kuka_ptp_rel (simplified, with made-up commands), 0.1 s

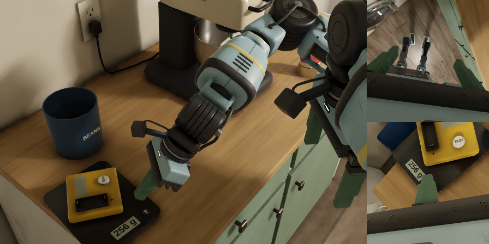R joints -27 136 55 104 -100 50 -124, 631 -236 76, 56 9 -82, 16 -99 0, 0. L joints 159 0 -78 80 -53 105 -91, 359 -70 303, 0 0 -100, 0 -100 0, 110. Torso joints 352. Camera 595 307 723, -7 -76 -65, -100 9 0

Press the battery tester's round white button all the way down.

R: PTP_REL {A1 -1.65, A2 -0.35, A3 1.47, A4 -3.38, A5 1.50, A6 0.23, A7 -4.00}
L: PTP_REL {A1 -0.11, A2 0.00, A3 -0.06, A4 0.13, A5 -0.03, A6 -0.11, A7 0.05}
SET_torso({t1 1.0})
